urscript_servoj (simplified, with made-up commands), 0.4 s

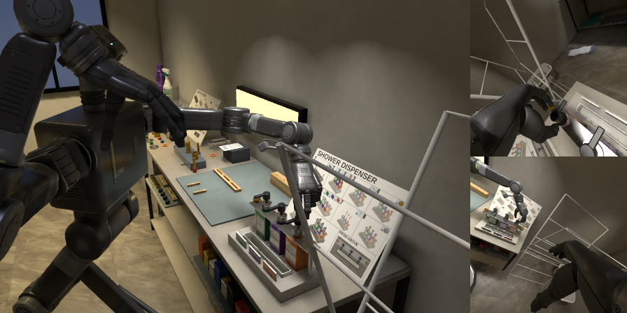R joints 110 67 -40 102 -75 116 -162, 323 -344 548, 0 0 -100, 89 45 0, 96, tips 15 -12 123, 21 106 124, 4 106 125, -13 107 122, -28 104 102. L joints 85 24 -79 70 99 -62 -30, 573 31 220, 1 0 -100, -31 95 -1, 35, tips 15 -22 124, 24 -72 126, 6 -72 125, -10 -40 65, -22 -40 57. Torso joints 301. Base. Camera 596 -845 736, -21 90 -37, 98 22 -2
right: servoj([1.9139, 1.1672, -0.7058, 1.7817, -1.3035, 2.0186, -2.8231])
right: rq_move(0)
right: set_thumb([0.015, -0.012, 0.123])
right: set_index([0.021, 0.106, 0.124])
right: set_middle([0.004, 0.106, 0.125])
right: set_ring([-0.013, 0.107, 0.122])
right: set_little([-0.028, 0.104, 0.102])
left: servoj([1.4890, 0.4167, -1.3795, 1.2285, 1.7241, -1.0858, -0.5268])
left: rq_move(162)
left: set_thumb([0.015, -0.022, 0.124])
left: set_index([0.024, -0.072, 0.126])
left: set_middle([0.006, -0.072, 0.125])
left: set_ring([-0.010, -0.040, 0.065])
left: set_little([-0.022, -0.040, 0.057])
set_torso([0.301])
set_base([0.000, 0.000, 0.0000])

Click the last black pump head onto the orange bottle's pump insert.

right: servoj([1.9163, 1.1654, -0.7059, 1.7799, -1.3039, 2.0204, -2.8228])
left: servoj([1.5786, 0.4670, -1.3829, 1.3665, 1.7447, -1.1272, -0.4019])
left: rq_move(142)
left: set_thumb([0.015, -0.018, 0.124])
left: set_index([0.024, -0.075, 0.125])
left: set_middle([0.006, -0.076, 0.125])
left: set_ring([-0.010, -0.040, 0.066])
left: set_little([-0.022, -0.039, 0.058])
set_base([0.000, 0.000, -0.0003])
